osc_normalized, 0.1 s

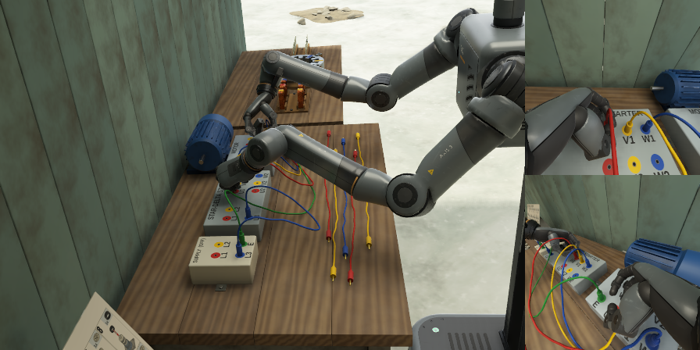R 656 -229 100, -36 53 -77, 90 42 -13, 5, tips 17 31 107, 25 61 109, 6 44 75, -13 40 67. L 709 18 82, 3 -64 -77, -97 -20 13, 0, tips 14 -41 104, 24 -47 105, 6 -44 70, -13 -40 61. Base. Camera 404 1354 814, 15 -87 -47, -99 -12 -10

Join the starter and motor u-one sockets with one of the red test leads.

[0.000, 0.000, 0.000, 0.000, 0.000, 0.000, 0.90, 0.000, 0.000, 0.000, 0.000, 0.000, 0.000, 0.000, 0.000, 0.000, 0.000, 0.000, 0.000, 0.000, 0.001, -0.026, 0.000, 0.000, 0.000, 0.99, 0.000, -0.010, 0.005, 0.001, 0.007, 0.012, 0.000, 0.000, -0.007, 0.000, 0.000, -0.006, 0.000, 0.000, 0.000]
